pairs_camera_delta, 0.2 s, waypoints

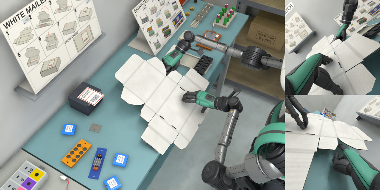R 141 -102 1698, -13 75 65, -76 35 -55, 0, tips 26 83 87, 26 143 97, 5 40 64, -10 38 59, -21 37 55. L 250 41 1563, -40 39 83, 75 65 6, 96, tips 15 9 124, 21 -102 126, 4 -103 125, -13 -102 122, -28 -101 104. Base. Camera 2062, -1 -66 -75

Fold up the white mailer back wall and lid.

R: position x=-13 y=+7 z=-8 rotation rx=+0.5 ry=-0.4 rz=-0.1 thumb thumb_x=+0 thumb_y=+0 thumb_z=+0 index index_x=+0 index_y=+0 index_z=+0 middle middle_x=+0 middle_y=+0 middle_z=+0 ring ring_x=+0 ring_y=+0 ring_z=+0 little little_x=+1 little_y=-1 little_z=+1 | L: position x=-2 y=+2 z=+3 rotation rx=-0.8 ry=+0.8 rz=-0.7 thumb thumb_x=+0 thumb_y=+3 thumb_z=-1 index index_x=+0 index_y=+0 index_z=+0 middle middle_x=+0 middle_y=+0 middle_z=+0 ring ring_x=+0 ring_y=+0 ring_z=+0 little little_x=+0 little_y=+0 little_z=+0 | base forward=+0 left=+0 turn_left=+0.0
